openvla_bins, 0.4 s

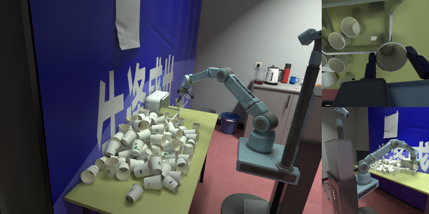R 144 -51 1888, -40 84 37, 19 -32 93, 59. Base. Camera 743, 6 -94 -34

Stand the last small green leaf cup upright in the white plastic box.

96 172 112 129 120 125 209 128 128 128
